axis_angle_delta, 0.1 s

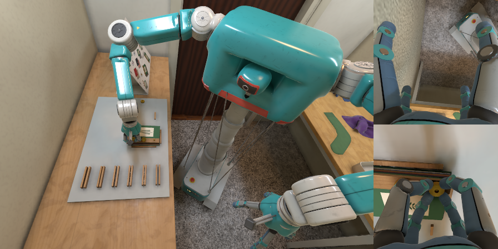R 400 -375 54, 1 -1 -100, -12 -99 1, 17, tips 0 -14 123, 16 0 122, 0 16 123, -14 0 122. L 518 180 298, 0 0 -100, 0 -100 0, 126, tips 0 73 123, 73 0 123, 0 -73 123, -73 0 123. Base. Camera 714 -18 793, -57 -20 -79, -48 87 13

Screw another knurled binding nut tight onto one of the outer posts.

right position: 0.0 -0.1 -0.1; rotation: 0.02 0.00 -1.00 22.0; gripper: 1.7; thumb: 0.0 -0.2 0.0; index: 0.1 0.0 0.0; middle: 0.0 0.1 0.0; ring: -0.2 0.0 0.0
left position: 0.0 0.0 0.0
base: 0.0 0.0 0.0
